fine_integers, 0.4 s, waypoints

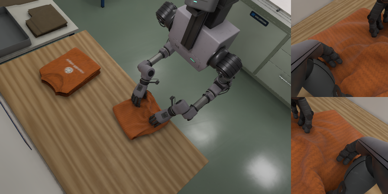R 245 -77 25, -5 20 -98, 97 26 0, 68, tips 15 7 125, 24 88 126, 5 91 125, -14 87 121, -36 84 110. L 249 82 25, -5 -20 -98, -97 26 0, 70, tips 15 -6 124, 24 -90 125, 5 -93 125, -14 -88 121, -36 -86 109. Base. Camera 923 413 1362, -45 -31 -84, -74 65 16
24541,-7748,2498,-18110,-23640,-1896,6804,1536,658,12472,2427,8830,12551,500,9093,12517,-1441,8740,12110,-3582,8403,10955,24854,8162,2516,18054,-23596,1938,7018,1515,-600,12420,2439,-8963,12549,500,-9273,12527,-1445,-8779,12132,-3618,-8574,10945,0,0,0

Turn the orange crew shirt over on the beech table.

24005,-7773,2113,-18101,-23652,-1975,8653,1538,-753,12376,2524,9903,12558,500,10159,12535,-1530,9813,12215,-3876,9674,10548,24462,8243,2404,18052,-23567,1917,8718,1524,727,12426,2532,-10087,12548,500,-10178,12526,-1537,-9897,12228,-3807,-9619,10634,44,-2,-1
